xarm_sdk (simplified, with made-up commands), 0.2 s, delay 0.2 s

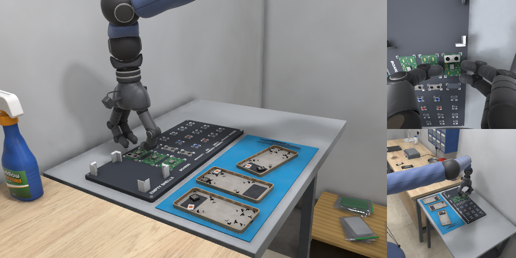R 931 7 34, -1 0 -100, 100 6 -1, 35, tips 0 -29 159, 15 28 160, -15 28 160. Base. Camera 231 508 407, 65 -67 -36, -73 -69 -4
arm.set_servo_cartesian([930.7, 7.3, 34.1, -179.3, 0.2, 93.5])
arm.set_gripper_position(193)
arm.move_thumb(0.0, -29.2, 158.7)
arm.move_index(15.2, 28.0, 160.0)
arm.move_middle(-15.2, 27.7, 159.8)
base.move(0.0, 0.0, 0.0)

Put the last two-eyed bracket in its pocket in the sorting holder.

arm.set_servo_cartesian([930.8, 18.5, 19.4, -179.3, 0.2, 93.5])
arm.set_gripper_position(195)
arm.move_thumb(0.0, -29.1, 158.8)
arm.move_index(15.2, 28.5, 159.9)
arm.move_middle(-15.2, 27.8, 159.7)
